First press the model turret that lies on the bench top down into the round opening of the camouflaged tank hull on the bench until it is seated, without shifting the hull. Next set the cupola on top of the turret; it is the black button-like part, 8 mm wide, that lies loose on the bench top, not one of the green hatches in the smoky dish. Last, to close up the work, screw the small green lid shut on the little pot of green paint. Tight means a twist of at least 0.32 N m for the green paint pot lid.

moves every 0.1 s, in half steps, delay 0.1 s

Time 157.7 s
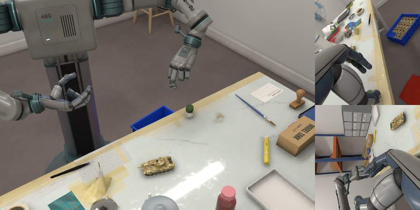C539 R436650461563456564577549459050t515515622i524580623m507580623r491531578l482532570e317615462 L515670497501600499555500583046t515484622i524422623m506422623r491469579l481468570e511634599

L468464532502476502500
L485484514500490502500
L497496503
hold
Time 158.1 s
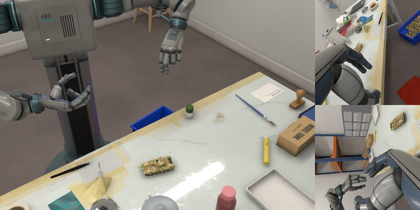C539 R436650461563456564577549459050t515515622i524580623m507580623r491531578l482532570e317615462 L508661504502600499537500593046t515484622i524422623m506422623r491469579l481468570e503636608

hold
hold
hold
hold
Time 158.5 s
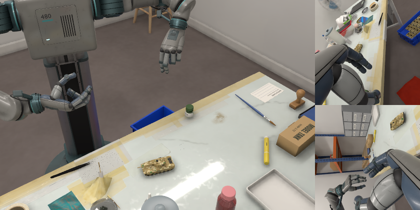C539 R436650461563456564577549459050t515515622i524580623m507580623r491531578l482532570e317615462 L508661504501600499537500593046t515484622i524422623m506422623r491469579l481468570e503636608

hold
hold
hold
hold
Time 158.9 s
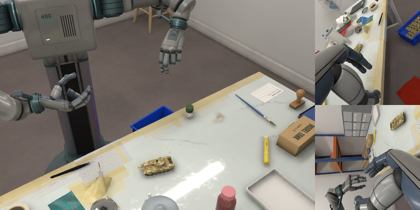C539 R436650461563456564577549459050t515515622i524580623m507580623r491531578l482532570e317615462 L508661504501600499537500593046t515484622i524422623m506422623r491469579l481468570e503636608

hold
hold
hold
hold
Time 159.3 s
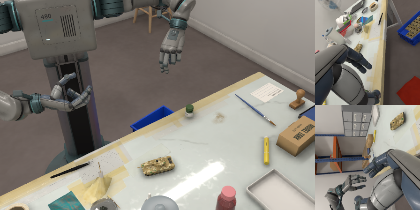C539 R436650461563456564577549459050t515515622i524580623m507580623r491531578l482532570e317615462 L508661504501600499537500593046t515484622i524422623m506422623r491469579l481468570e503636608

done
